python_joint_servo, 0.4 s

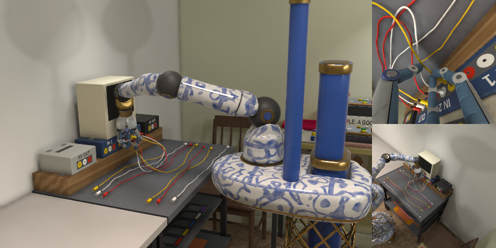R joints -24 70 -63 66 53 66 -32, 670 -90 95, 8 -19 -98, 100 3 7, 17, tips 0 -34 147, 8 1 144, -7 1 144. Torso joints 543. Base. Camera -211 1329 608, 38 -89 -25, -92 -39 -2
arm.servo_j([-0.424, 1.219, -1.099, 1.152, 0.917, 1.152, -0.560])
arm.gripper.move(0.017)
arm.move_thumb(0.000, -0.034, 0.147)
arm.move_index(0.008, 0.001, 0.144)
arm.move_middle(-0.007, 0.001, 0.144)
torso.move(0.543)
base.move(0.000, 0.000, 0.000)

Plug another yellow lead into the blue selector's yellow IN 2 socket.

arm.servo_j([-0.448, 1.198, -1.098, 1.210, 0.917, 1.127, -0.583])
arm.gripper.move(0.002)
arm.move_thumb(0.000, -0.034, 0.146)
arm.move_index(-0.001, 0.002, 0.140)
arm.move_middle(0.001, 0.002, 0.141)
